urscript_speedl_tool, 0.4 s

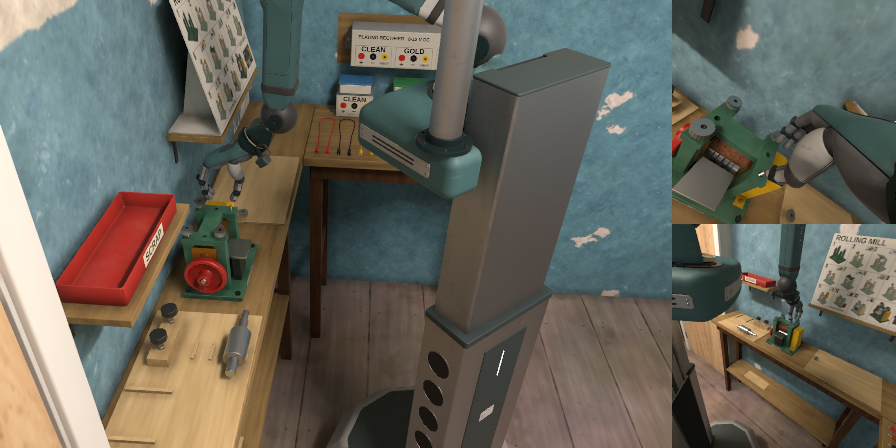R -236 696 1084, -9 100 1, -98 -10 15, 36, tips 15 21 124, 24 72 125, 6 72 125. Base. Camera 890, 1 58 81, 100 -2 0

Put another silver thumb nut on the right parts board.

speedl(in_tool([0.003, 0.112, 0.044, 0.21, 0.01, -0.01]), a=5)
rq_move(159)
set_thumb([0.000, 0.000, 0.000])
set_index([0.000, 0.000, 0.000])
set_middle([0.000, 0.000, 0.000])
set_base([0.000, 0.000, 0.000])
